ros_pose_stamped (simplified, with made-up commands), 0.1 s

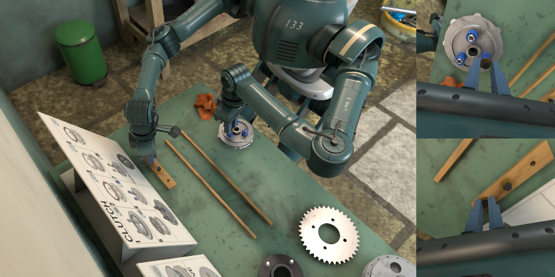R 570 -25 29, 1 0 -100, 49 87 0, 11. L 330 62 65, 1 -1 -100, 97 24 1, 19. Base. Camera 788 506 889, -37 -45 -81, -77 64 0
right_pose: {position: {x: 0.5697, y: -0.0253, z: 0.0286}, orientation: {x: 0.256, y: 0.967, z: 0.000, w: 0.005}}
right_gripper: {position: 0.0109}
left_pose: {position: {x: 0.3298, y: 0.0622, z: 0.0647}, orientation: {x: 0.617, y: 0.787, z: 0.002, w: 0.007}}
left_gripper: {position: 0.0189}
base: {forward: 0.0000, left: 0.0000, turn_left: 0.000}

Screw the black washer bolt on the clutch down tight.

right_pose: {position: {x: 0.5698, y: -0.0255, z: 0.0252}, orientation: {x: 0.256, y: 0.967, z: -0.001, w: 0.004}}
right_gripper: {position: 0.0001}
left_pose: {position: {x: 0.3307, y: 0.0626, z: 0.0677}, orientation: {x: 0.443, y: 0.896, z: 0.001, w: 0.010}}
base: {forward: -0.0002, left: 0.0002, turn_left: 0.000}
